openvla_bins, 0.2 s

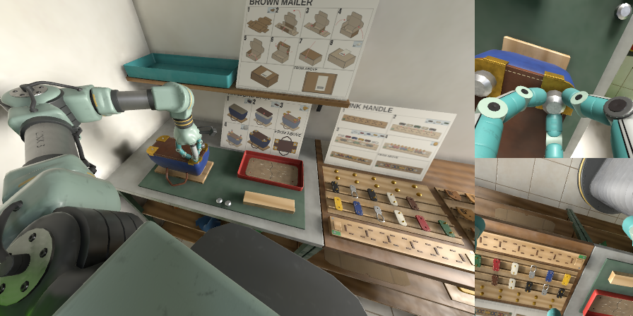R 456 193 213, 0 69 73, -86 -37 35, 142, tips 0 -82 147, 71 41 146, -71 41 146. L -173 -8 627, 0 69 72, 52 61 -59, 19, tips 0 18 147, 15 -9 147, -16 -9 146. Base. Camera 1405, 0 -69 -72

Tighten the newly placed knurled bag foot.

128 128 128 128 128 128 255 128 128 128 128 128 128 128 128 128 128 128 129 128 186 189 9 128 127 127 127 129 127 130 128 126 128 128 128
